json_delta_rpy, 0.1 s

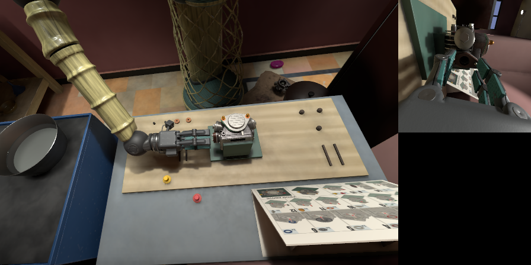R 807 -339 109, 34 94 -4, 21 -4 98, 47. Camera 1079 -404 670, -48 9 -87, 36 93 -10

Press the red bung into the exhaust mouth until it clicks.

{"arm": {"position": {"x": 7.1, "y": -5.6, "z": 4.5}, "rotation": {"roll": -0.6, "pitch": 5.8, "yaw": -1.7}, "grip": 0.32}}
